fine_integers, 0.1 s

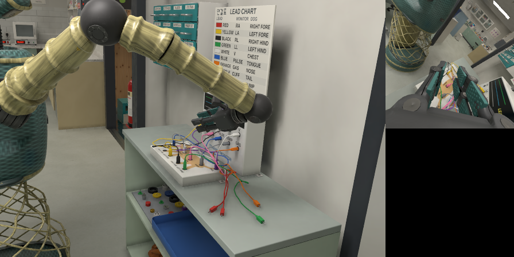R 636 -518 1011, -29 88 -38, 80 44 41, 27. Base. Camera 56 -1498 1328, 47 84 -29, 88 -47 4
63623,-51764,101088,-8247,-19745,-10862,2697,0,0,0

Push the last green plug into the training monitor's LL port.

62935,-54075,100416,-6024,-21234,-9446,2697,8,8,2
